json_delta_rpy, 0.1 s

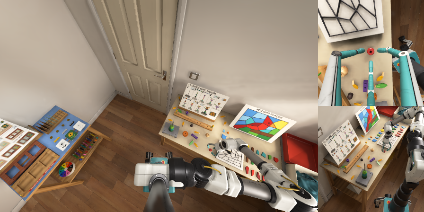R 199 -517 41, 0 0 -100, -42 91 1, 46, tips 0 -29 200, 26 15 199, -25 14 200. Base. Camera 47 -11 1156, 49 1 -87, 2 -100 -1

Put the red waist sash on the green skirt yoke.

{"arm": {"grip": 0.23, "thumb": {"thumb_x": 0.0, "thumb_y": -2.0, "thumb_z": 1.7}, "index": {"index_x": 4.9, "index_y": 2.5, "index_z": 1.8}, "middle": {"middle_x": -3.4, "middle_y": 2.3, "middle_z": 2.2}}}
